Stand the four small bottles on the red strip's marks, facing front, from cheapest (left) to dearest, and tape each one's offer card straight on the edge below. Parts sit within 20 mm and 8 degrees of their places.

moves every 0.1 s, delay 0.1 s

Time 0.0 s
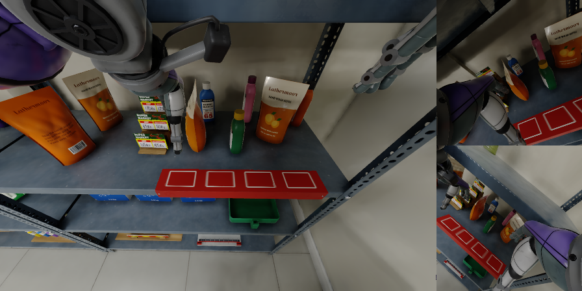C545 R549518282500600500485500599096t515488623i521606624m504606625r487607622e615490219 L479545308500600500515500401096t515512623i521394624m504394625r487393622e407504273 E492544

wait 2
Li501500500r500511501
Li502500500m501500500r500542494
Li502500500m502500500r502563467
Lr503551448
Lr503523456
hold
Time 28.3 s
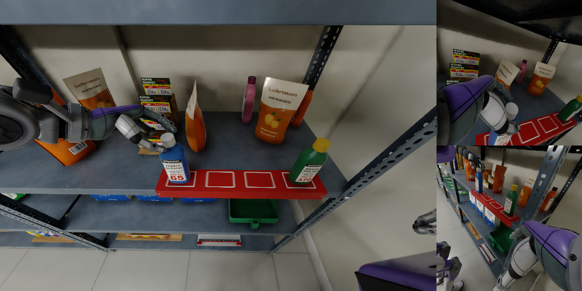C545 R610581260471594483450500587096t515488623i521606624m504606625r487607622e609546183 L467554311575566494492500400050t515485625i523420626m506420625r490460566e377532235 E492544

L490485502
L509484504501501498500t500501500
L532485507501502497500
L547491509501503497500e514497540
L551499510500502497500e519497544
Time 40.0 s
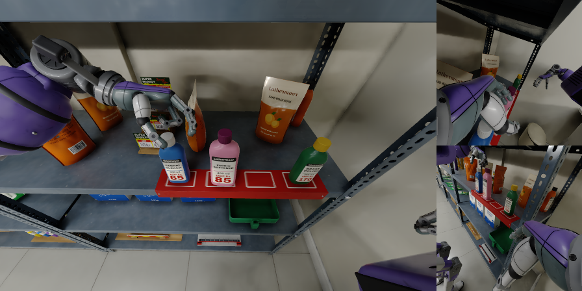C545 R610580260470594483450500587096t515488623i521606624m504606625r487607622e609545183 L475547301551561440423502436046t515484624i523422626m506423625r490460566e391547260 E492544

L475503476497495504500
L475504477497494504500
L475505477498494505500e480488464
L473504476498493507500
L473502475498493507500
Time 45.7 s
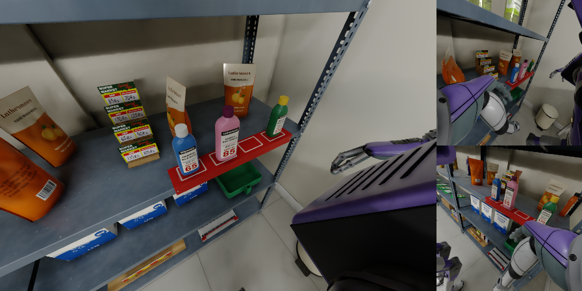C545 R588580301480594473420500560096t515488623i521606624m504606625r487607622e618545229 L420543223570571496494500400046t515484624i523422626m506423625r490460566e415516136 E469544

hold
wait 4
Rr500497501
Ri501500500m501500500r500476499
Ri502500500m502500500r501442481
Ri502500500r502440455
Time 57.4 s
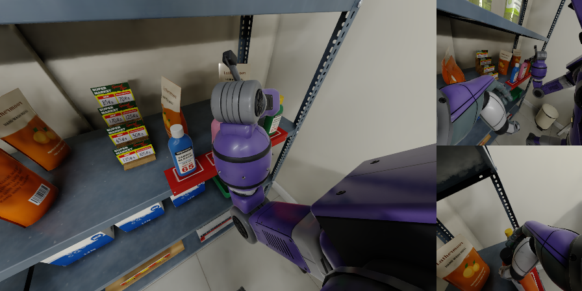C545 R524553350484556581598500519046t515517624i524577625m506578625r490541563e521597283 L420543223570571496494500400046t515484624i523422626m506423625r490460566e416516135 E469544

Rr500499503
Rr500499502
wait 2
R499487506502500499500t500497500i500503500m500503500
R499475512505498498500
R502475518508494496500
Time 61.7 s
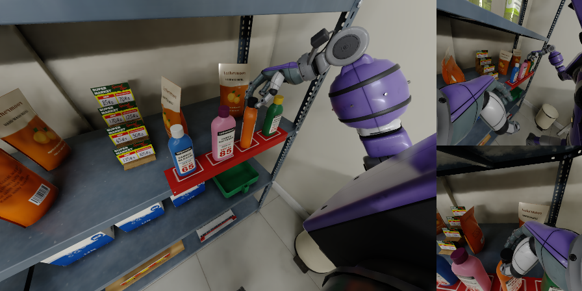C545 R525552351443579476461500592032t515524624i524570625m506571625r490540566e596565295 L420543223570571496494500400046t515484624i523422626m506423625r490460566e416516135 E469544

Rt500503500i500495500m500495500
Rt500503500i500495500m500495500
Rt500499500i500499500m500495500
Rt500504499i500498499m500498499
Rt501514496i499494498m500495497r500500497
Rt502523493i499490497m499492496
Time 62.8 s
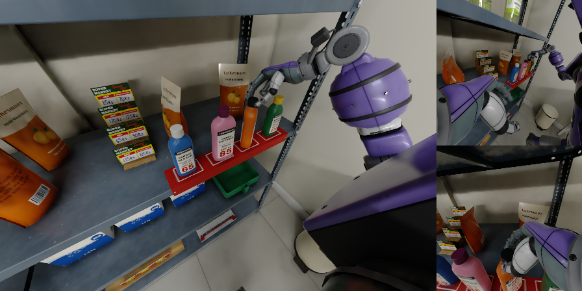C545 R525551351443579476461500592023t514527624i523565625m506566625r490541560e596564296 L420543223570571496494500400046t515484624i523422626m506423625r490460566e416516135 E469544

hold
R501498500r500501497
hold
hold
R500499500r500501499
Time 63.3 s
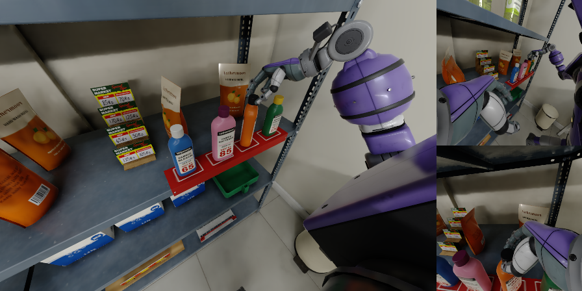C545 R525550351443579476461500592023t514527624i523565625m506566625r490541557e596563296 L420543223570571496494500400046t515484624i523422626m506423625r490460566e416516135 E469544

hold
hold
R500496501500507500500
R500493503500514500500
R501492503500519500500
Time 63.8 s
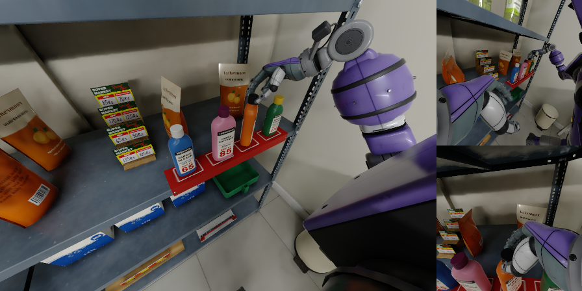C545 R525549352441579481470500595023t514527624i523565625m506566625r490542556e597563296 L420543223570571496494500400046t515484624i523422626m506423625r490460566e416516135 E469544

R501493503500522500500e501501498
R500496501500523500500e501500499
R500498499500524500500
R500501496499524500500
R500503493500523500500
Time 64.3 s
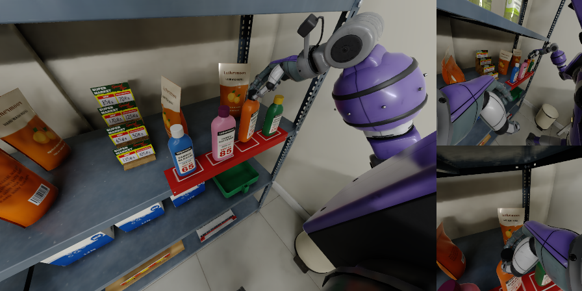C545 R525547353439579507512500599023t514527624i523565625m506566625r490542556e598562295 L420543223570571496494500400046t515484624i523422626m506423625r490460566e416516135 E469544

R500508490500520499500
R500510488500518500500
R500508492500511500500
R500507497t503516496i499491498m500492498r500501500
R500505500t501505499i500497499m500497499r500501500
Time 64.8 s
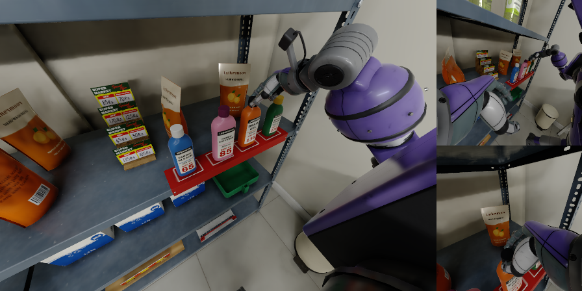C545 R525552350443579523536500593024t514527624i523565625m506566625r490543556e599562294 L420543223570571496494500400046t515484624i523422626m506423625r490460566e416516135 E469544

Rt500499500i500501500m500501500r500499500
R500501499t499499500r500499500
Rt499499500i499502500m500502500
Rt499498500i500502500m500502500
Rt500495500i500506500m500506500r500500502
Rt500491500i500510500m500509500r500499505
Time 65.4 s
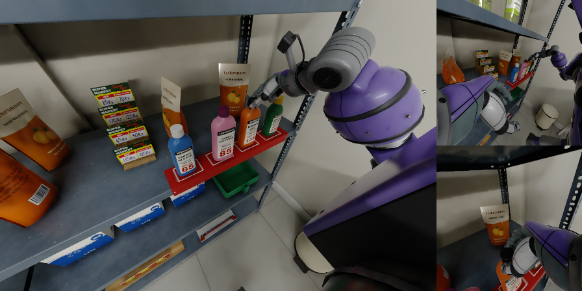C545 R525552350443579522536500593032t514523624i524570625m506570625r490542556e598563294 L420543223570571496494500400046t515484624i523422626m506423625r490460566e416516135 E469544

Rt501493500i500508500r500499505
Ri500504500r500499506
Rr500499505
Rm501500500
Rr500500502
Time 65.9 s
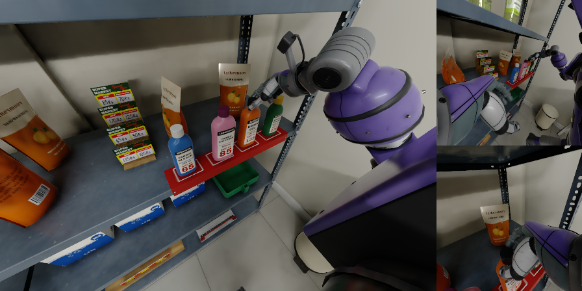C545 R525552350443579522536500593046t515517624i523577626m506577625r490540565e598563294 L420543223570571496494500400046t515484624i523422626m506423625r490460566e416516135 E469544

hold
hold
R507488497
R516479495500499501500
R527490496501493502500
R536511498501488504500
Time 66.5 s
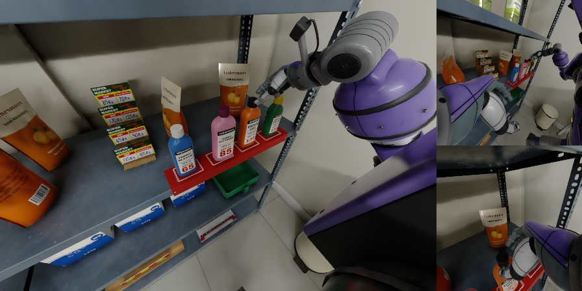C545 R532547349441578520532500595046t515516624i523577626m507577625r490540566e598565292 L420543223570571496494500400046t515484624i523422626m506423625r490460566e416516135 E469544

R538530493501485505500
R534540486502485504500
R530544481502486503500
R527544480501487503500
R527543477500487502500
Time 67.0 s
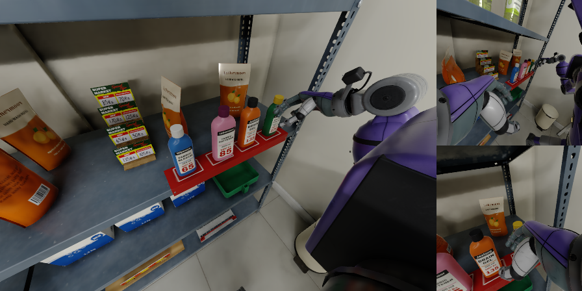C545 R549567341431572505507499600046t515516624i523577626m507577625r490540566e591590266 L420543223570571496495500400046t515484624i523422626m506423625r490460566e416516135 E469544

R528540475499487501500
R527534473499488501500
R524527473499490501500e494506474
R515515483
R505506494500498500500
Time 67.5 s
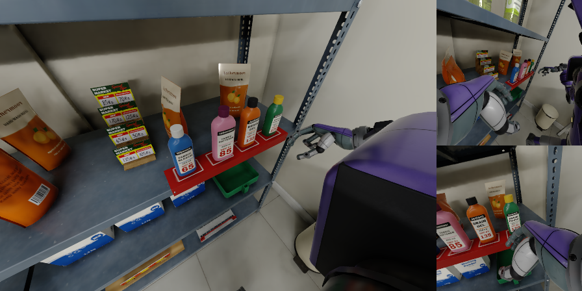C545 R561583328429570492489500599046t515516624i523577626m507577625r490540566e587595250 L420543223570571496494500400046t515484624i523422626m506423625r490460566e416516135 E469544

R500501500
hold
hold
B500502500
B500507500
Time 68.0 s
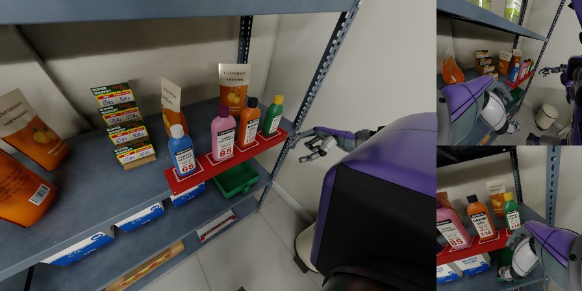C545 R561583328430571492488500599046t515516624i523577626m507577625r490540566e587595250 L420543223570571496494500400046t515484624i523422626m506423625r490460566e416516135 E469544

B500512500
B500517500
B500522500
B500526500
B501530500
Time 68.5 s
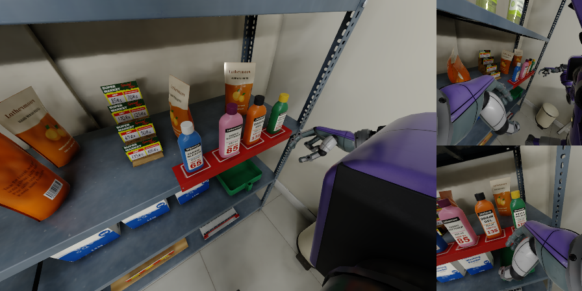C545 R561583328430571492488500599046t515516624i523577626m507577625r490540566e587595250 L420543223570571496494500400046t515484624i523422626m506423625r490460566e416516135 E469544

B501533500
B500536500
B500536500
B500538500
B501539500
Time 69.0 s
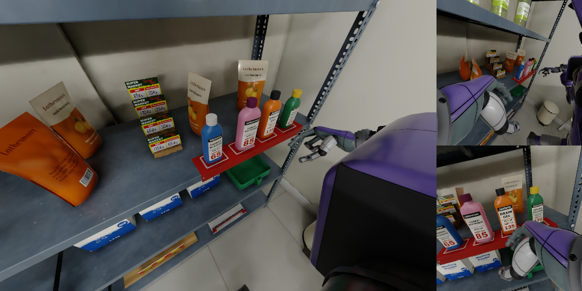C545 R561583328430571492488500599046t515516624i523577626m507577625r490540566e587595250 L420543223570571496494500400046t515484624i523422626m506423625r490460566e416516135 E469544

B501538500
B500537500
B500535500
B500533500
B500530500
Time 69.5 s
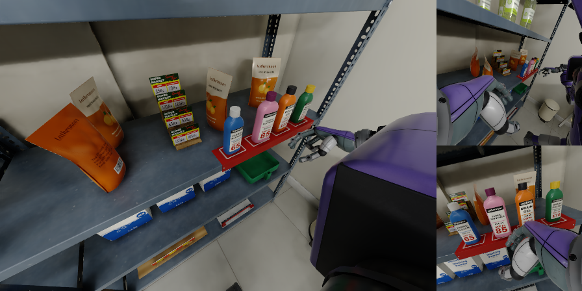C545 R561583328430571492488500599046t515516624i523577626m507577625r490540566e587595251 L420543223570571496494500400046t515484624i523422626m506423625r490460566e416516135 E469544

B500525499
B501521499
B501517500
B500512501
B500507500
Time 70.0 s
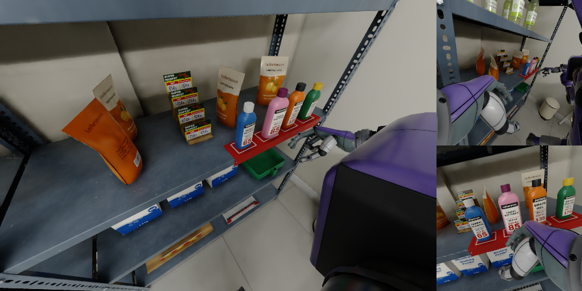C545 R562583328430571492488500599046t515516624i523577626m507577625r490540566e587595250 L420543223570571496494500400046t515484624i523422626m506423625r490460566e416516135 E469544

hold
hold
hold
hold
hold
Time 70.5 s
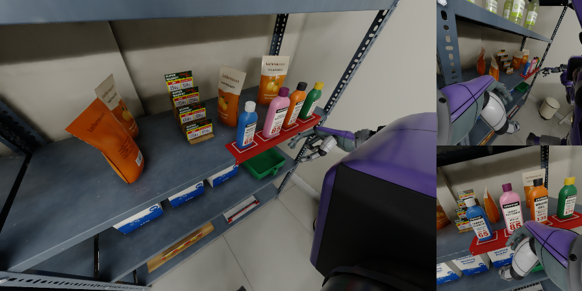C545 R561583328430571492488500599046t515516624i523577626m507577625r490540566e587595250 L420543223570571496494500400046t515484624i523422626m506423625r490460566e416516135 E469544

Ri500501500
Rt500495501i499507501m499493497
Rt500485501i496517501m498475482
Rt500477500i495523499m499471466
Rt500477498i494519497m501477456
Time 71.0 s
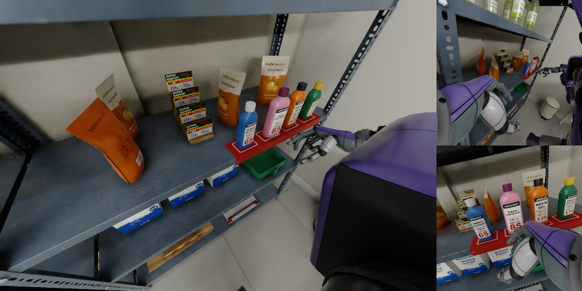C545 R561583328430571492488500599056t515502625i520594627m505553606r490540566e587595250 L420543223570571496494500400046t515484624i523422626m506423625r490460566e416516135 E469544

Ri495511497m501490472
Rm501497485
Rm500499494
hold
hold
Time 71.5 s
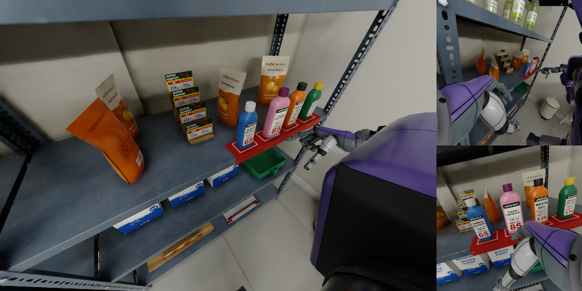C545 R561583328430571492488500599071t515488623i515605624m506543574r490540566e587595250 L420543223570571496494500400046t515484624i523422626m506423625r490460566e416516135 E469544

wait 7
Rt500502501i500493502
Rt500507502i500486502
Rt500511501i500483501
Rt500512501i500488500
Rt500510500i500490500
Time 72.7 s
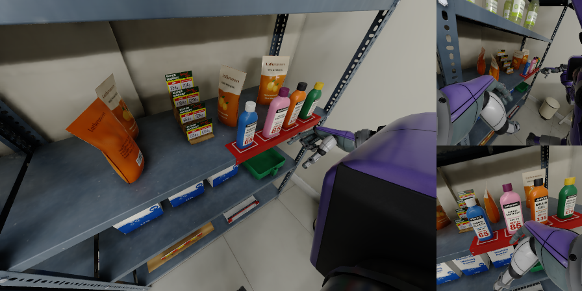C545 R561583328430571492488500599051t515499625i515588625m506543574r490540566e587595250 L420543223570571496494500400046t515484624i523422626m506423625r490460566e416516135 E469544

Rt500509499i500488500
Rt500510500i500488500
Rt500510500i500488500
Rt500511500i500488500
Rt500510500i500495500
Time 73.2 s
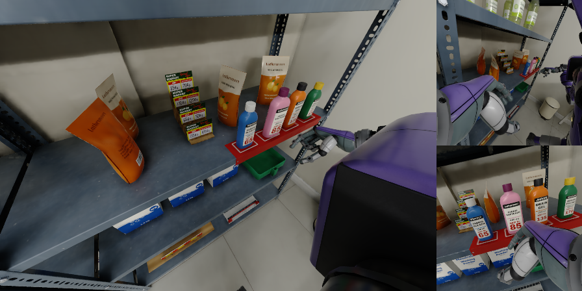C545 R561583328430571492488500599028t515514625i515570626m506543574r490540566e587595250 L420543223570571496494500400046t515484624i523422626m506423625r490460566e416516135 E469544

Rt500510500i500494500
Rt501510500
Rt501501499i500497499
Rt501508498i501490497m500501499r500500499
Rt500504500i500499500m500501501r500500501
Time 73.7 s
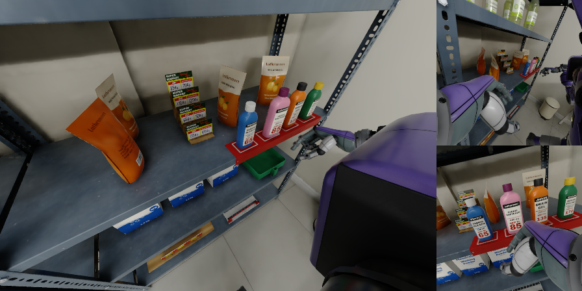C545 R561583328430571492488500599013t516525624i516563625m506543573r490540566e587595250 L420543223570571496494500400046t515484624i523422626m506423625r490460566e416516135 E469544

Rt499503501
Rt499501501i499504501m500500501r500500501
hold
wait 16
R499498501
R490484507500497499500
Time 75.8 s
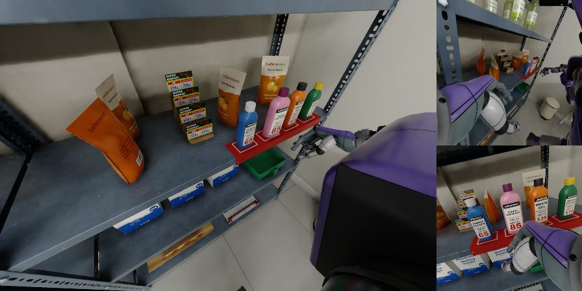C545 R561583328430571492488500599010t515529625i515564625m506544574r490540566e587595251 L420543223570571496494500400046t515484624i523422626m506423625r490460566e416516135 E469544

R480467514500494497500
R472457517501493496500
R469455516501493496500
R467457515501493496500
R464458515501493496500
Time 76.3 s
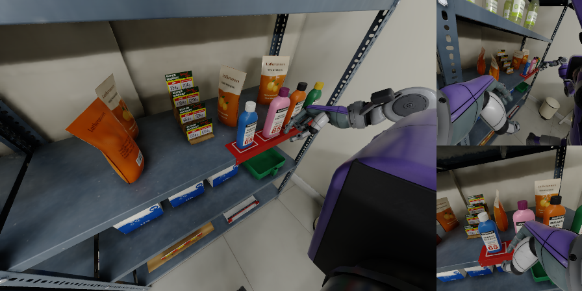C545 R549565335435575485478500597010t515529625i515564625m506544574r490540566e597583271 L420543223570571496494500400046t515484624i523422626m506423625r490460566e416516135 E469544

R460461514501494497500
R458465513502495497500
R456470512503495498500
R454474511503495499500
R451480511503496500500
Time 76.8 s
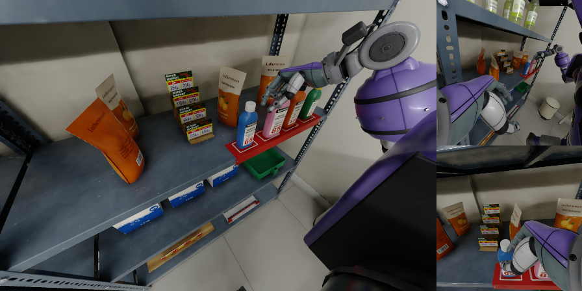C545 R528546341443580481467499594010t515529625i515564625m506544574r490540566e602560291 L420543223570571496494500400046t515484624i523422626m506423625r490460566e416516135 E469544

R447486510504496502500e504450521
R450497508506497504500e502459514
R454507508508497506500e494479513
R460517511508496503500e482511518
R463522514508495500500e469531524
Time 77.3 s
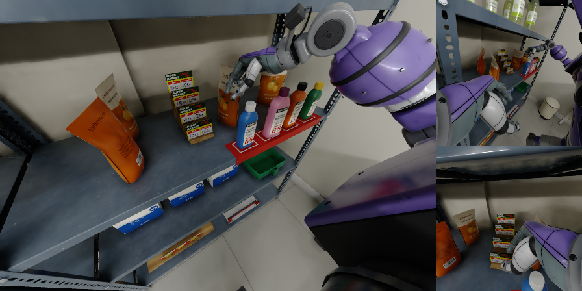C545 R503544346442580484461490591010t515529625i515564625m506544574r490540566e600544301 L420543223570571496494500400046t515484624i523422626m506423625r490460566e416516135 E469544

R465526517508496495500
R470525517508497490500
R476523518509496486500
R483523519509496484500
R491524520511495481500
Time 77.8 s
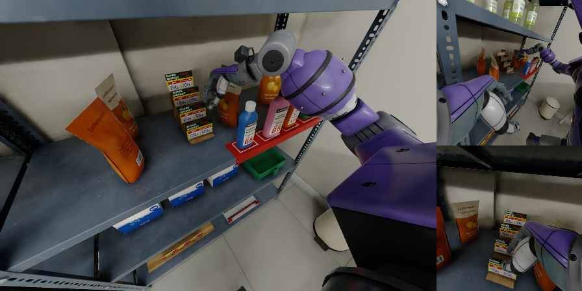C545 R489557355457590492451484586010t515529625i515564625m506544574r490540566e581554313 L420543223570571496494500400046t515484624i523422626m506423625r490460566e416516135 E469544

R498525520513494479500
R504524519513493479500
R508521516511493481500
R508513510507496488500
R504505504
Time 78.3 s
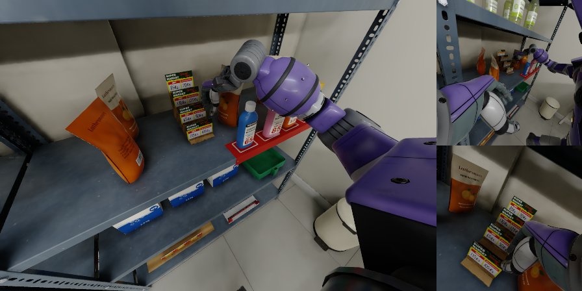C545 R491569365490599508437487577010t515529625i515564625m506544574r490540566e575554316 L420543223570571496494500400046t515484624i523422626m506423625r490460566e416516135 E469544

hold
hold
hold
R499509501
R498517502
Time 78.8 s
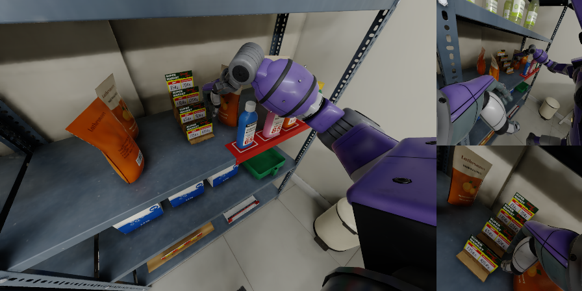C545 R491571366491599510437487577010t515529625i515564625m506544574r490540566e575555316 L420543223570571496494500400046t515484624i523422626m506423625r490460566e416516135 E469544

R498519502
R499515501
R499509500
hold
hold
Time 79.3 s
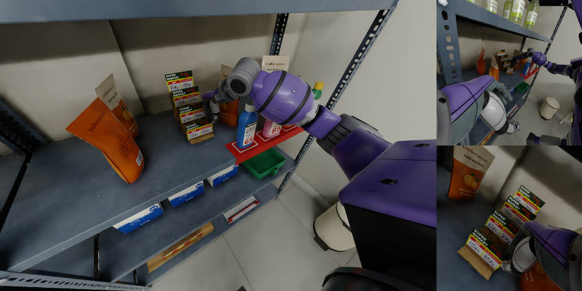C545 R491577366491599510437487577010t515529625i515564625m506544574r490540566e575557314 L420543223570571496494500400046t515484624i523422626m506423625r490460566e416516135 E469544

Rt500504500i500498500
Rt500506500i500496501
Rt500506500
Rt500505500i500495500
Rt500505500i501493500
Rt500505500i501493500
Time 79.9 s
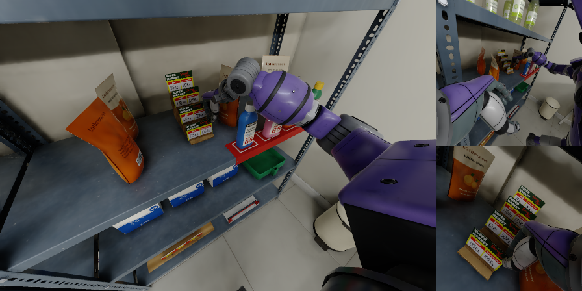C545 R490577366491599510437487577000t515536625i516558626m506544574r490540566e575557314 L420543223570571496494500400046t515484624i523422626m506423625r490460566e416516135 E469544

Rt500505500i501493499
Rt500505500
Rt500505498i501493498m500500499r500500499
R501494499t501509496i502489496m500500497r500500497
R502489496
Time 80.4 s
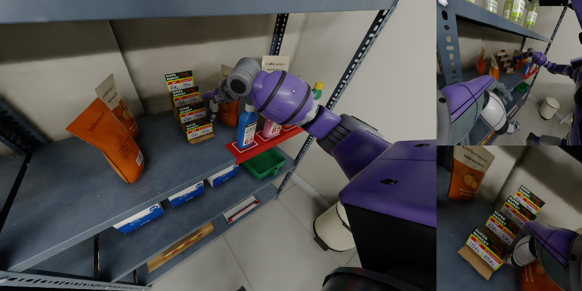C545 R491577366491599509437487577000t515539625i517552626m506544573r490540565e575557315 L420543223570571496494500400046t515484624i523422626m506423625r490460566e416516135 E469544

R505487492t501510497m500500497r500500497
R507489489m500500497r500500497
R505493492m500500497r500500497
R502499497t501507498i501494498m500500497r500500497
Rt500505499i500496499m500500497
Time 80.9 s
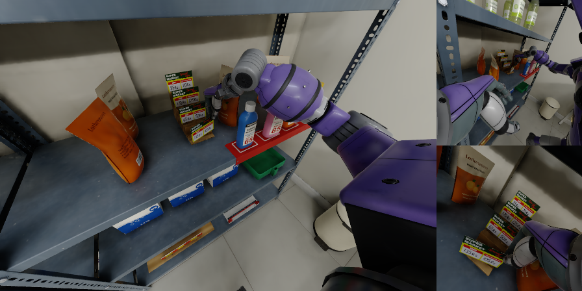C545 R493572362491599510437487576000t515540625i517551625m506544568r490541560e578555314 L420543223570571496494500400046t515484624i523422626m506423625r490460566e416516135 E469544

Rr500501499
Rt501505498m501500500
Rm500500501
hold
hold
R507494491500499501500
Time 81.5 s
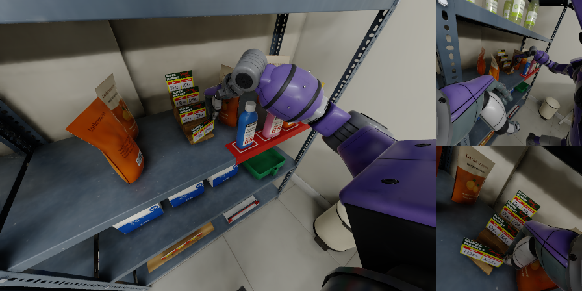C545 R493572362491599510437487577000t515539624i517551625m506544567r490541559e578555314 L420543223570571496494500400046t515484624i523422626m506423625r490460566e416516135 E469544

R514488481499498501500
R518483473498497502500
R520481469497496502500
R523478466496496501500t502507498i501495498r500500501e533471483
R526476464496497501500t502508498i501494498
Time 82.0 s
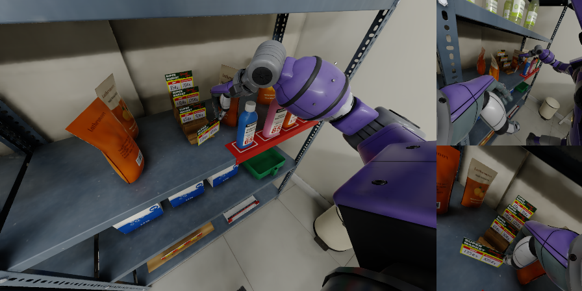C545 R501565351488599507434487574000t515539624i517551625m506544567r490541559e592546308 L420543223570571496494500400046t515484624i523422626m506423625r490460566e416516135 E469544

R529475464495498500500t502509498i501493498m500500499r500500499
R533477468494500499500t501509497i501492497m500501498r500501498
R540482478494503498500t502510497i502491497m500500497
R547487488495505497500m500500497r500501498e529428443
R552495500496507498500i501493498m500500498r500501498
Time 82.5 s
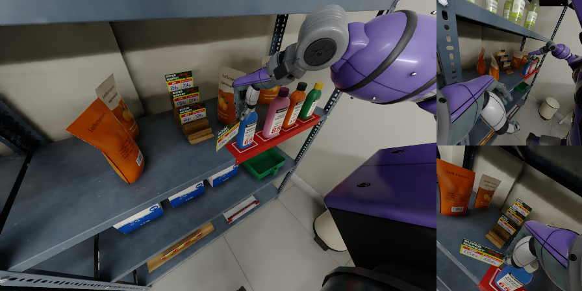C545 R519555335490600499434495575000t515539625i517549625m506544565r490542558e610515286 L420543223571571496494500400046t515484624i523422626m506423625r490460566e416516135 E469544

R553503510498509501500t501509497i500494498
R554511516500509502500t501508497i500495498
R553515518502509503500t502509497i501494498m500500501r500499501
R551519518503508504500t502510497i501493498r500499500
R550521517503508504500m500501500
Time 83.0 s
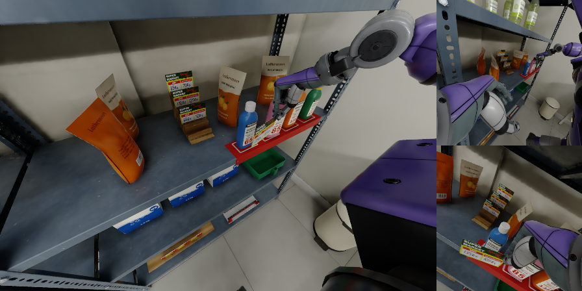C545 R546558342487599500446493584000t515539625i517550625m506544564r490543557e616505265 L420543223570571496494500400046t515484624i523422626m506423625r490460566e416516135 E469544

R549523518504509504500m500501499r500501499
R546525518505509504500t502510496i501492497
R545528518506509504500m500500499
R544529519506509504500
R543530520506509503500
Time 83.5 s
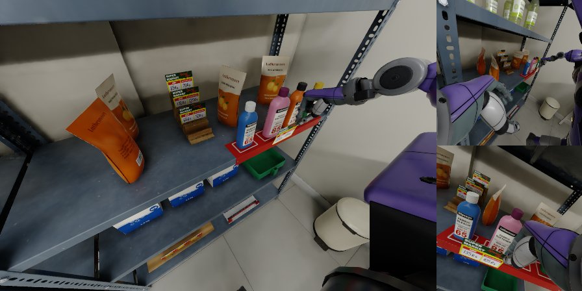C545 R570572352479597510461482590000t515540624i517551625m506545563r490543556e619511259 L420543223570571496495500400046t515484624i523422626m506423625r490460566e416516135 E469544

R541531520506509502500
R539532521506510502500
R537532522506510502500
R533529521506509501500
R528525518505508500500
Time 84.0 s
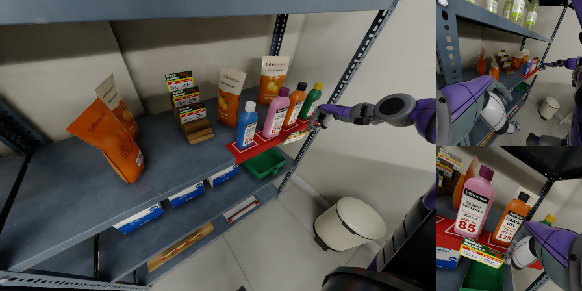C545 R591588364477594524478471593000t515540624i517551625m506545563r490543556e620526262 L420543223570571496495500400046t515484624i523422626m506423625r490460566e416516135 E469544

R517515511503506500500
hold
Rt502508498i501493498
Rt502505499i501496499m500499501r500499501
Rm500499503r500499502
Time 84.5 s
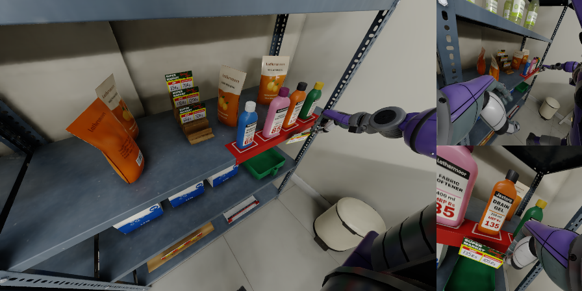C545 R597593368478593529484467593000t515540624i517551625m506545563r490543556e620529264 L420543223570571496494500400046t515484624i523422626m506423625r490460566e416516135 E469544

Rm500499504r500499503
Rr500499503
hold
R500500501
R497500505
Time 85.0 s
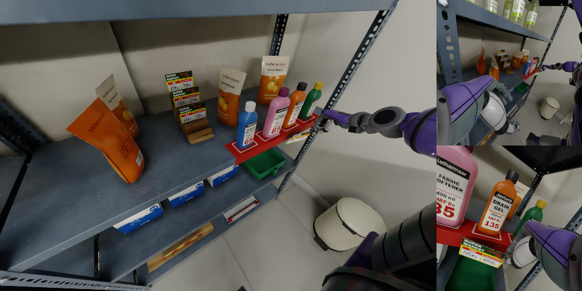C545 R597593368479593529484467593000t515540625i517551626m506544567r490542560e620529264 L420543223570571496494500400046t515484624i523422626m506423625r490460566e416516135 E469544

R495500509501499500500
R494500511
R494500511501499499500
R494500510
R495500509501499500500
